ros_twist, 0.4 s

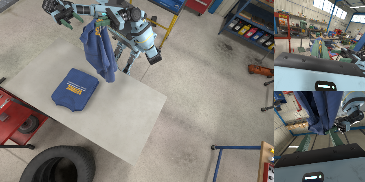R 551 31 1469, 7 99 9, -100 6 1, 63. L 530 167 1544, 92 -38 8, -38 -93 1, 7. Base. Camera 908 580 2043, -39 -11 -91, -57 80 15

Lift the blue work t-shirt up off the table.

right_twist: {linear: {x: 0.000, y: 0.009, z: 0.000}, angular: {x: 0.00, y: 0.00, z: 0.00}}
right_gripper: {position: 0.063}
left_twist: {linear: {x: -0.034, y: -0.040, z: 0.002}, angular: {x: 0.00, y: 0.00, z: 0.00}}
left_gripper: {position: 0.008}
cmd_vel: {linear: {x: 0.000, y: 0.000}, angular: {z: 0.000}}
